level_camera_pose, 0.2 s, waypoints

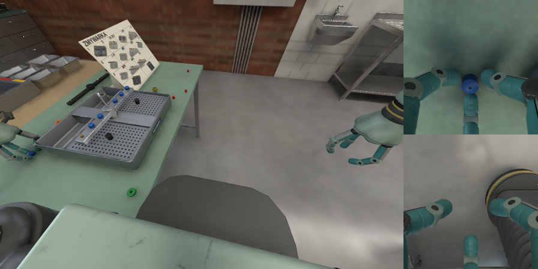R 451 366 228, 0 100 0, -66 0 -75, 48, tips 0 -32 147, 28 16 147, -28 16 147. L -673 453 277, 0 100 0, 66 0 75, 27, tips 0 22 146, 19 -11 146, -18 -10 147. Base. Camera 469, 0 78 63, 100 0 0
R613591307500600500434500425048t500500500i500500500m500500500 L332613319500600500566500575027t500500500i500500500m500500500 B500500500

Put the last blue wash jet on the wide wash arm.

R613591307499600501434500425048m499499500 L332613319500600499566501575019t500496500i496502500m505503500
